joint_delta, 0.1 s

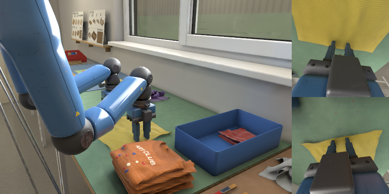R joints -27 8 102 0 -110 116, 438 -34 799, 0 0 -100, -100 -1 0, 33. L joints -4 1 110 0 -112 -85, 433 190 800, 0 0 -100, -100 -1 0, 33. Torso joints 638. Base. Camera 41 -688 1209, 51 80 -32, 84 -54 0

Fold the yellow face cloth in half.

R502500494504504498500 L500500495501506500500 B500500500
